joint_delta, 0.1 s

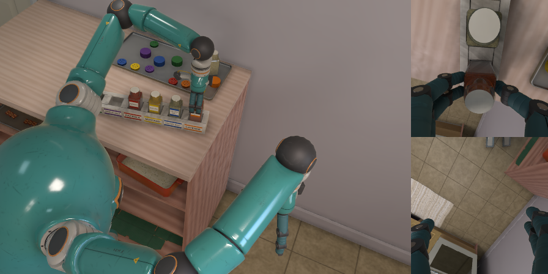R joints 158 72 -104 80 -56 105 129, 510 -252 1150, 0 0 -100, 0 100 0, 126, tips 0 -75 146, 12 74 147, -12 74 147. L joints 139 91 -100 112 -68 88 117, 456 293 979, 0 0 -100, 36 93 0, 37, tips 0 28 145, 12 -27 146, -12 -27 146. Torso joints 384. Base. Camera 213 -650 1947, 19 62 -76, 98 -20 8

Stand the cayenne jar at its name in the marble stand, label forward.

L485501497510488482504485t500479493i500516495m500516496
